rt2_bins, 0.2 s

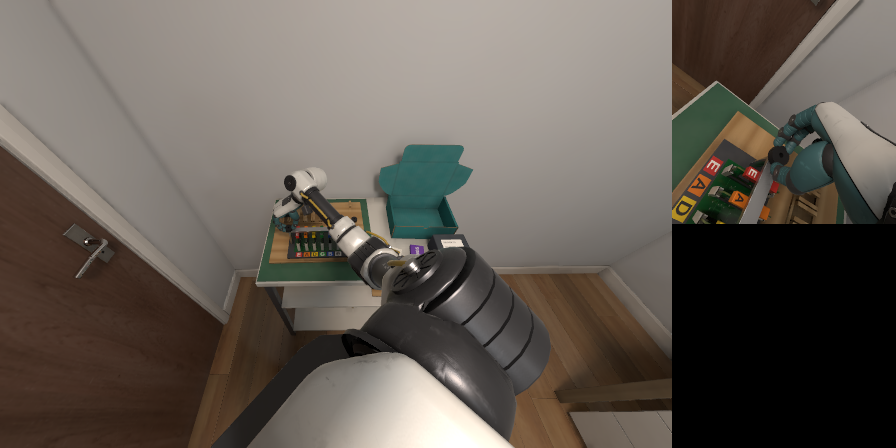R 526 -330 122, -1 0 -100, 68 73 -1, 17, tips 14 31 124, 24 64 125, 6 63 125, -10 40 63, -21 39 57. Base. Head -47 49. Camera 44 -63 753, 44 -48 -76, -74 -68 0

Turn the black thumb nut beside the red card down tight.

0 128 128 128 128 128 60 249 128 128 128 128 128 128 128 128 128 128 128 126 128 128 127 128 128 128 128 128
